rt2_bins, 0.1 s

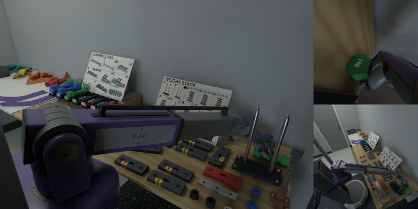R 729 -520 23, -34 -67 -66, 93 -36 -11, 19, tips 15 30 122, 23 61 122, 6 68 123, -8 28 65, -16 31 56. Base. Camera -212 -397 630, 81 41 -41, 46 -89 2

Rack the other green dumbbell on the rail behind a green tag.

0 128 128 134 128 128 128 244 128 128 128 128 128 128 128 128 128 128 128 128 128 128 128 128 128 128
